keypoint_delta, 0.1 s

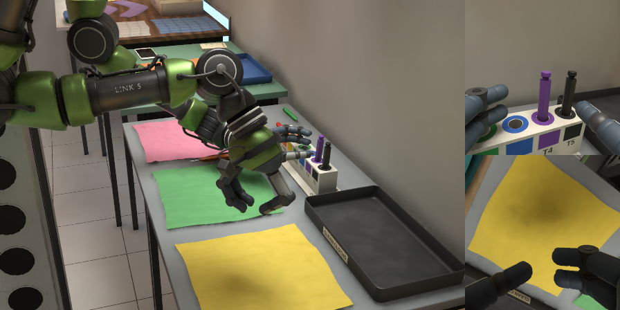R 37 490 746, 1 100 0, -83 1 56, 18, tips 0 -18 128, 12 17 130, -12 17 130. L 163 534 1084, 99 1 -14, -14 0 -99, 69, tips 0 43 143, 12 -43 144, -12 -43 144. Base. Camera 634, 0 46 89, 100 0 0

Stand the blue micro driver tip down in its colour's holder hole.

R502500522501499506505500495t500502500i500499500m500499500 L460478515499512494498520515t500506502i500494502m500495502 B500500500
